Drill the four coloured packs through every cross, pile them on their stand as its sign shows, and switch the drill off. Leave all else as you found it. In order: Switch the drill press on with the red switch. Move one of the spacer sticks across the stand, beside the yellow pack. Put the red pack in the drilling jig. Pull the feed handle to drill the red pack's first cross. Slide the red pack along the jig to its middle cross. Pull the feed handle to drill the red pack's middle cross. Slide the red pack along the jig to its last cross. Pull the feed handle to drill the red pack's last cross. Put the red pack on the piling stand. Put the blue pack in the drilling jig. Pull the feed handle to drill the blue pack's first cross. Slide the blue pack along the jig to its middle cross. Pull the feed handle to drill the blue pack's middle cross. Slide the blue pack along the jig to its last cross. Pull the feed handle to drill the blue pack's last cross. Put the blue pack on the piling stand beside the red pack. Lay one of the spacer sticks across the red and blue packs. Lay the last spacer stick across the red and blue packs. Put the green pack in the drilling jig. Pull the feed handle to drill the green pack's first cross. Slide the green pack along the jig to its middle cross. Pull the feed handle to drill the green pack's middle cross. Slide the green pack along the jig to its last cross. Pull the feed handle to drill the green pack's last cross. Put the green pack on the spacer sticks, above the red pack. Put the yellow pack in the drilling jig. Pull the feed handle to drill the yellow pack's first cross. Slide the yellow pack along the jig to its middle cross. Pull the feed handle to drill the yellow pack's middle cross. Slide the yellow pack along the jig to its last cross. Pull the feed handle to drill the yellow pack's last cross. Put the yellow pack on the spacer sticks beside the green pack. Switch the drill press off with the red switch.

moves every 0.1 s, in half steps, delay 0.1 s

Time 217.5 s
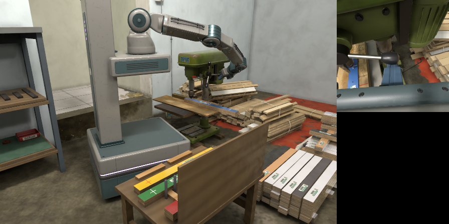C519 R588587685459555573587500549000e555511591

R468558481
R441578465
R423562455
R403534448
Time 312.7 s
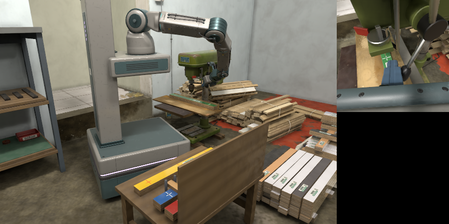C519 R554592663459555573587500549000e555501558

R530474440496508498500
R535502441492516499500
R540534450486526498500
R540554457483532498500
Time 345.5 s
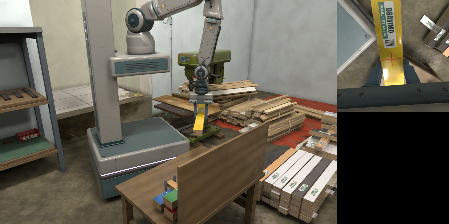C519 R539608545500600500599500486040e548462548

R518504614500462500500
R514506612502462499500
R510510610503460500500
R510512610503460500500
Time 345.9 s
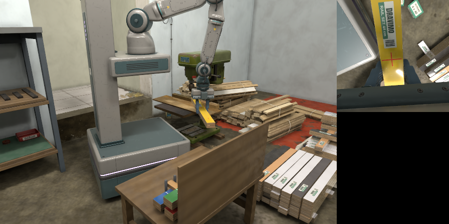C519 R542609565500600500599500511040e553464567

R510512610500460500500
R510512610500462500500
R510512610500462500500
R517514610502464499500
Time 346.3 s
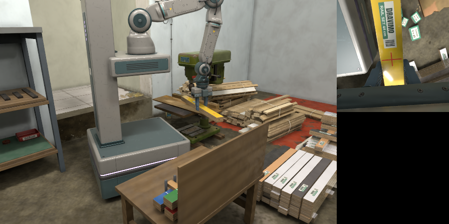C519 R544612588500600500592500539040e554466592

R526518608502466499500
R541522604501472502500
R552524599501478502500
R561528591502486499500
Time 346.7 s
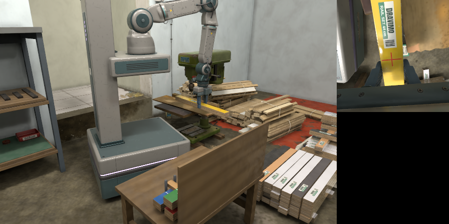C519 R549616610500600500580500560040e550470612

R568528584502490499500
R566526571500494500500
R555520556500496500500
R530512533
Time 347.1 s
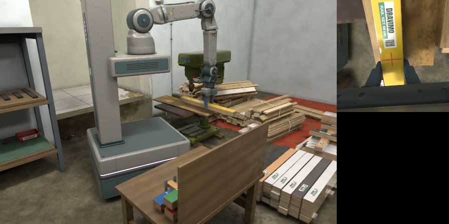C519 R564623628500600500575500566040e548479620

hold
hold
R502496499
hold
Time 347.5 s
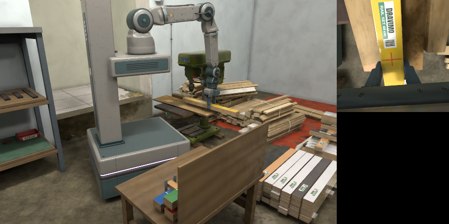C519 R566624631500600500575500567040e548481620

hold
hold
hold
hold
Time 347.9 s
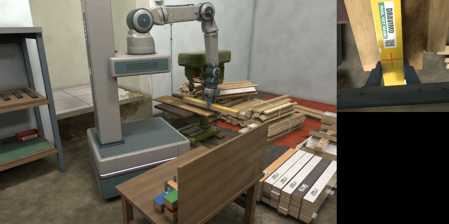C519 R567624631500600500575500567040e548480620

hold
hold
hold
hold
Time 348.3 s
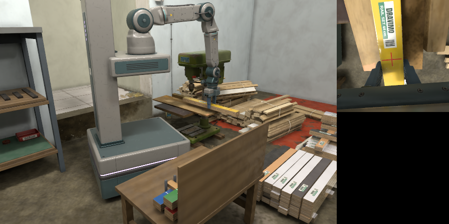C519 R567624631500600500575500567040e548480620

R498504521
R499512541
R497516552
R499516546
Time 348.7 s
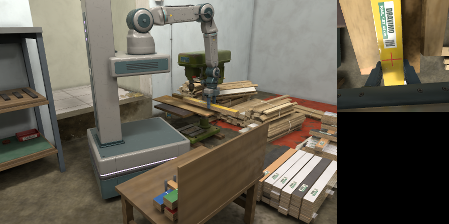C519 R567625635500600500575500566040e547482623

R501516534
R501518522
R502510509
hold
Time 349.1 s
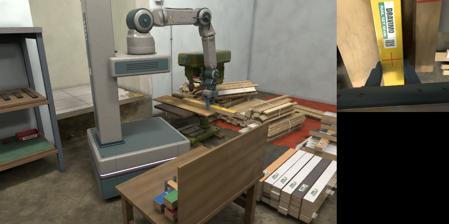C519 R567630643500600500575500567040e545488627

R500500500
hold
hold
hold
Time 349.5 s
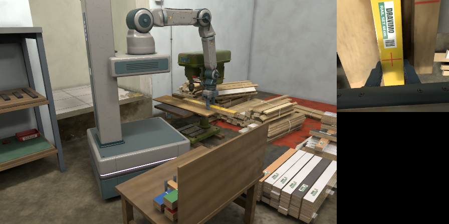C519 R567630643500600500575500567040e545488627

hold
hold
hold
hold
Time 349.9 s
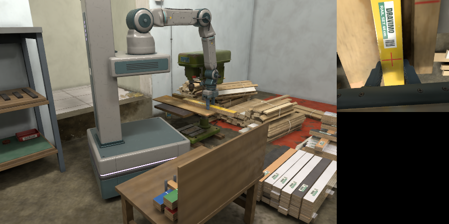C519 R567630643500600500575500567040e545488627

hold
hold
R500502500500500500510
hold
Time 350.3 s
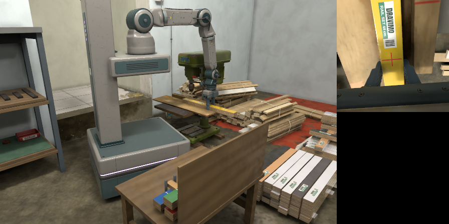C519 R567630643500600500575500567042e545488627

hold
hold
R498498501506500501500
R492496506518504501500
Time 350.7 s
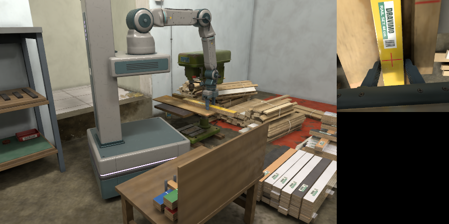C519 R567630643500600500575500567050e545488627

R488490511532506503500
R488486514539508506500
R488484514541508504500
R486486515541506504500
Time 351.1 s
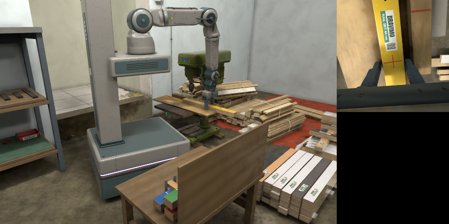C519 R565628645498598518577490563050e553487611

R493486518535506504500
R512490523521504502500
R523498528
R526500525
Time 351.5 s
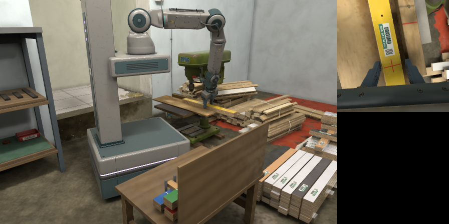C519 R564626648498592540580478556050e558493589

R519500516
R512500509
R507490502503502500500
R500462490504506502500
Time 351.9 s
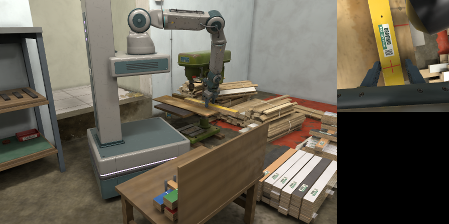C519 R567626651496592540580478557051e557494590

R497434480508512507500
R496420478511518514500
R500422480513524520500
R504422485514526522500e494466419
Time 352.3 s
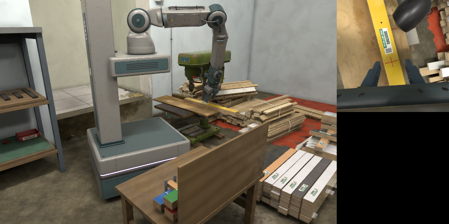C519 R567613648494589546586481547050e558484576

R505422486517526522500e491468424
R506422488517526522500e487472422
R508422487515526524500e485476426
R506428488514524522500e483478430
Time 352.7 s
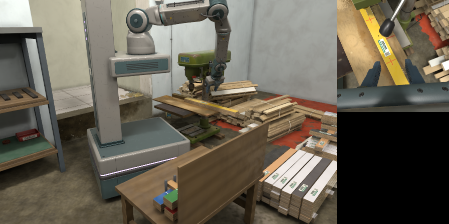C519 R568599646491583555595490531050e556479565

R506440491513518518500e483478445
R504466495507510510500e491492472
Re496496488
hold
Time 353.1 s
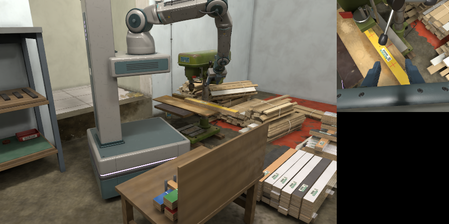C519 R569587643489577563598500518050e553475554

hold
hold
hold
hold
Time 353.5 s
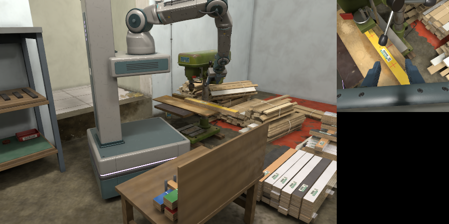C519 R569587643489577563598500518050e553475554

hold
hold
hold
hold
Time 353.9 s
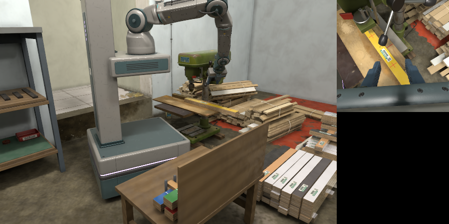C519 R569587643489577563598500518050e553475554

hold
R484498515511488504460
R468498531522476509460
R460498537526472511460
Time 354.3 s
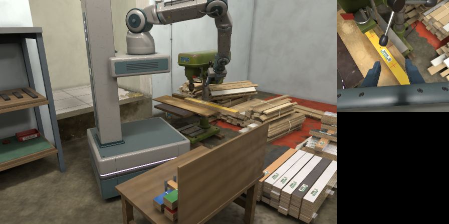C519 R568586644486575564598500521050e553477553

R460496540524470509481
R459498541526470508500
R459506546523472508500e505568516
R466524551516482505500
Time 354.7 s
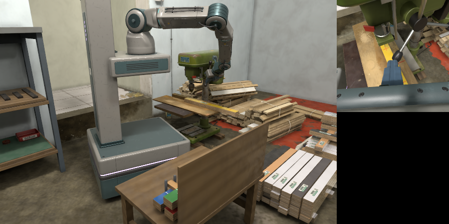C519 R560586653467561572591501541000e553492550

R477540555508492504500
R502554549
R530558543500500500500
R554556545
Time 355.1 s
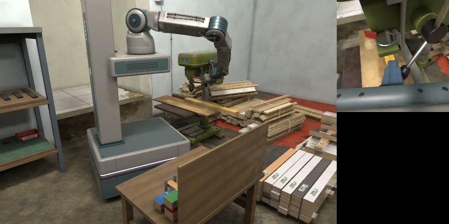C519 R555593663459554573587500549000e555504558

R562546546
R560530540
R548516531
R543506527
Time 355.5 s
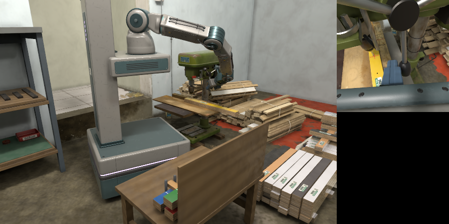C519 R566602672459554573587500549000e555514571

R545502526
R549496528
R548492527
R550488527
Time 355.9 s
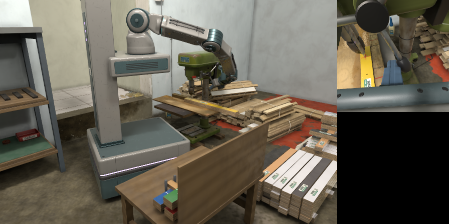C519 R573602676458554573587500550000e554517578

R544480529
R543476527
R545472526
R542468526
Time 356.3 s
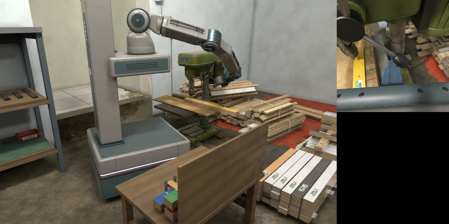C519 R579599680458554573586500550000e554517585

R538466524
R528464521
R525464516
R521464514
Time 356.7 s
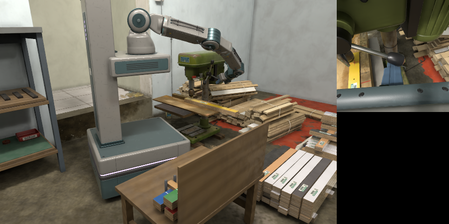C519 R584594683458555572587501550000e555515590

R518464514
R517464512
R513464510
R506472508
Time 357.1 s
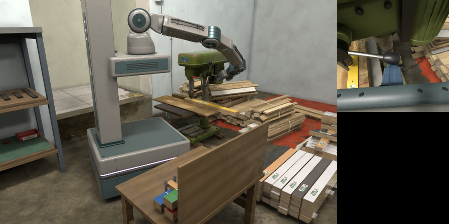C519 R588588685459555573587500549000e555512591

R504486505
hold
hold
R501488504
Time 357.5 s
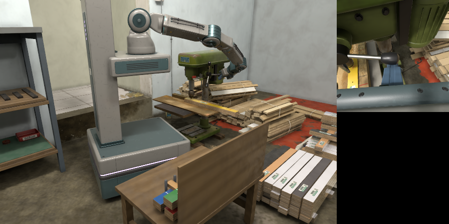C519 R588587685459555573587500549000e555511591

hold
R490514497
R474550485
R449572469
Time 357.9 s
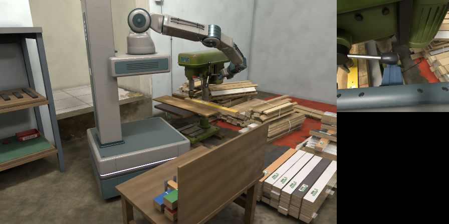C519 R588588685460555573587500548000e555512591

R429568459
R409542449
R395514447
R395478447
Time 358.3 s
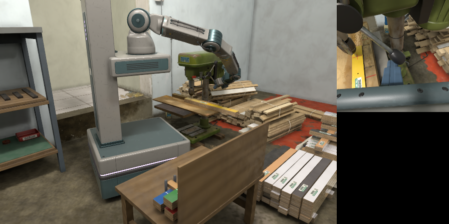C519 R577603676460555573588500547000e555517579

R408460441
R429448449
R451444459
R481444462
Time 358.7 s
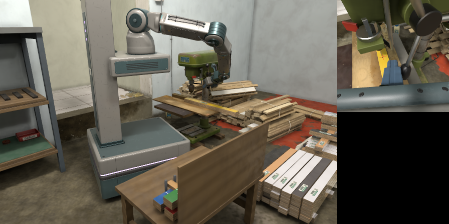C519 R556595664459555573588500548000e555505558

R505444451
R538466434497508500500
R550498427491514502500
R565528423486522501500
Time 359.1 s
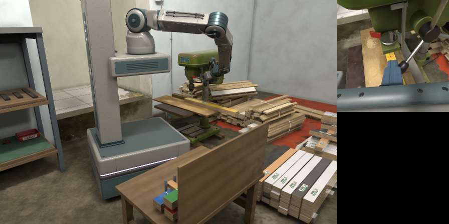C519 R557587655461555574588500547000e553498551

R573544420483526498500
R574554419480530497500
R575556421480530500500
R577554419480530500500
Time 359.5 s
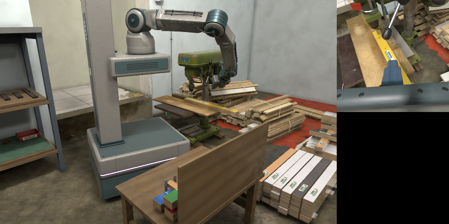C519 R572595639474564573595504530000e551496544

R576556418480530497500
R576556418480532497500
R576554418480532497500
R576552418482530499500
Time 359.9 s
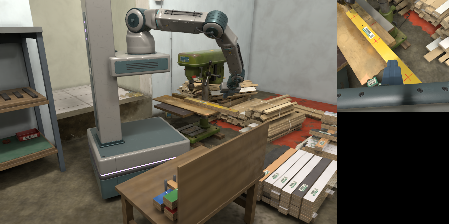C519 R587606622490573567599506508000e550498542

R576554418479530498500
R564558429482526499500
R547560449486520498500
R518558481492514499500
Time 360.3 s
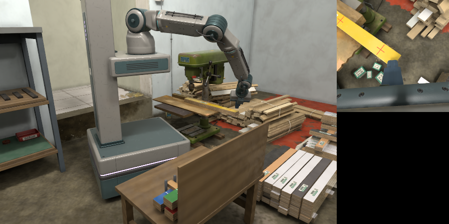C519 R602618606503582557599505486000e551503545

R490552513
R463534543
R444514565
R429502581
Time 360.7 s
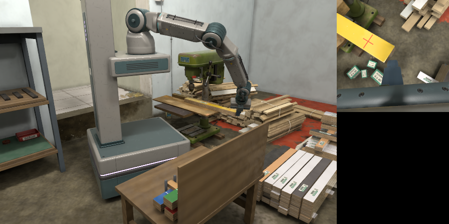C519 R602628606507584554598504480000e551510548

R425500584
R426498581
R426498581
R432498576
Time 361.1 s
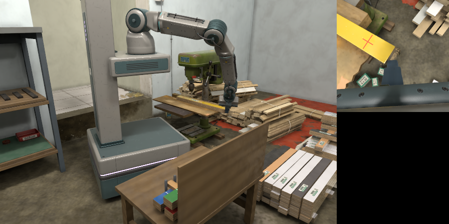C519 R588628623508584554598504480000e553506553

R441498567
R459500546
R480498520
R494472502503496500500
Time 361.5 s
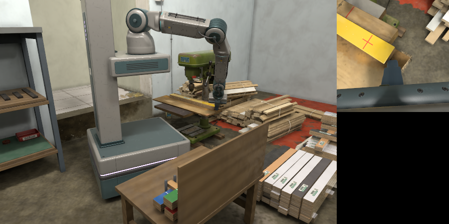C519 R576628636507584554598504480000e555505560

R493434498504492499500
R490402503506482498500
R485392516508472497500
R482390523510468497500
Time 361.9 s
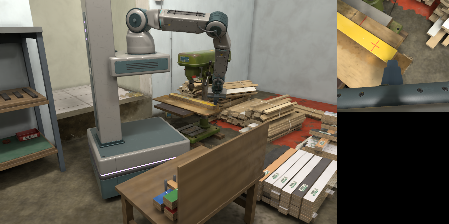C519 R574617637504583556599504486000e555496557

R482388526512466496500e492422486
R484396522512470496500e490432487
R486410521510472497500e490444490
R491442514506482498500e494468495
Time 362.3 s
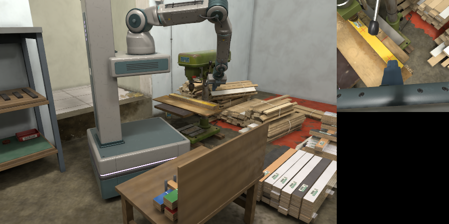C519 R569592642492578562599501511000e553477554

R495474506503492500500
hold
hold
hold
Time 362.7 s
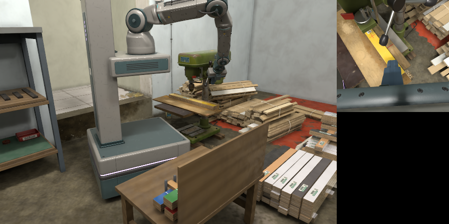C519 R568587643489577563598500517000e553475553

hold
hold
hold
hold
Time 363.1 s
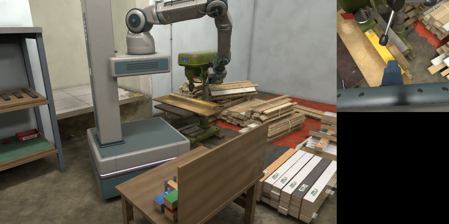C519 R569587643489576563598500517000e553475553

hold
hold
hold
R485498516510488503500
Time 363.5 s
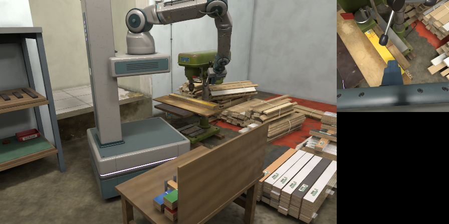C519 R569587643489576563598500517000e553475553

R470498533520476507500
R462498539526470511500
R462496539524470509500
R460500543526470508500
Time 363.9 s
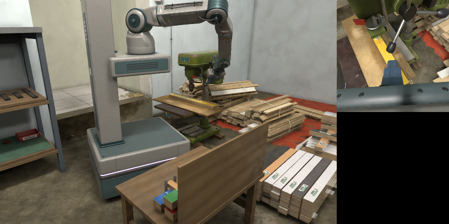C519 R564586648477568569595502531000e553484550

R461506547523474508500
R466524551516482505500
R478538554508490504500
R503554550
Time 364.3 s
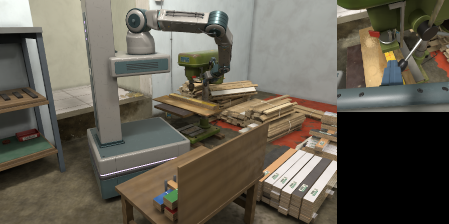C519 R556588658461556573588500547000e554499552

R531560544
R553556543
R562546546
R560530540
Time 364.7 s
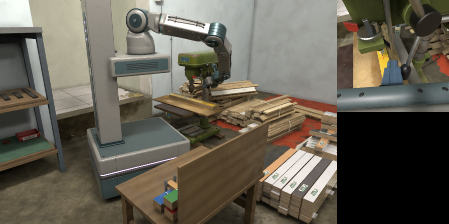C519 R560599667458554573587501549000e555511564

R550518533
R542506526
R546502525
R548496527
